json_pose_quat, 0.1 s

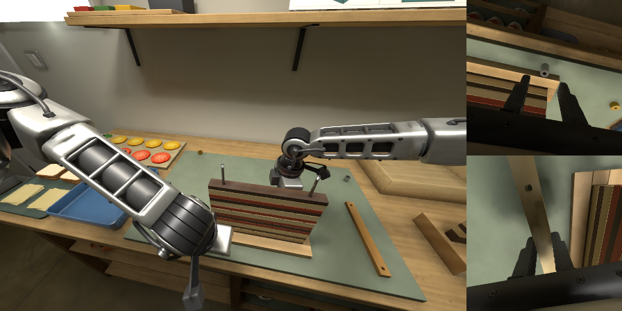R 434 -149 93, 0 0 -100, -100 2 0, 23. L 296 53 104, 29 -6 -96, 18 98 0, 43. Base. Head 0 38. Camera 127 0 503, 79 0 -61, 0 -100 0
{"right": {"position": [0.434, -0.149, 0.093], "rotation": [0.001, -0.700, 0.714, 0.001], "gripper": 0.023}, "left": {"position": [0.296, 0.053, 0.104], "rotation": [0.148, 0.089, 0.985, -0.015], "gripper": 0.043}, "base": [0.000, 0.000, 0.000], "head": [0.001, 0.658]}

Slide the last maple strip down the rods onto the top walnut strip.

{"right": {"position": [0.441, -0.141, 0.142], "rotation": [0.001, -0.691, 0.723, 0.001], "gripper": 0.000}}
